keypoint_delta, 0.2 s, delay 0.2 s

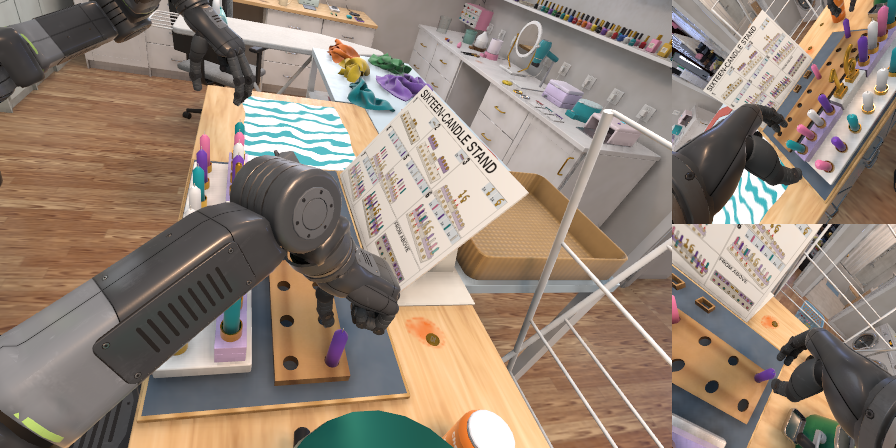R 92 380 291, -1 100 0, 96 0 26, 29, tips 15 25 125, 23 69 126, 7 69 125, -10 41 65, -21 39 59. L -169 291 709, 0 100 0, -97 0 26, 70, tips 15 -4 124, 24 -89 125, 6 -89 125, -10 -40 66, -21 -39 59. Base. Camera 508, 13 62 77, 98 -20 0

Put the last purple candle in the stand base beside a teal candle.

R501513499505500501497500499t500499500m500500500r500500500l500499500 L499499500505501498496501501t500500500i500500500m500501500r500500500l500500500 B500500500
